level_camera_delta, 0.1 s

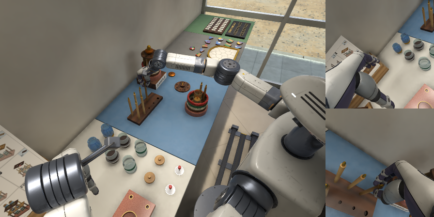R -122 640 776, 0 100 0, -83 0 56, 4, tips 15 36 124, 24 55 126, 6 55 125, -10 40 63, -21 39 56. L -230 462 181, 0 100 0, 68 0 -73, 96, tips 15 12 123, 21 -106 124, 4 -106 125, -13 -107 122, -28 -104 102. Base. Camera 792, -2 74 67, 100 3 0

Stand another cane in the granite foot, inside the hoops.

R500496500500500500496t501504499i499496499m500497498r500500497l500501499 B500500500
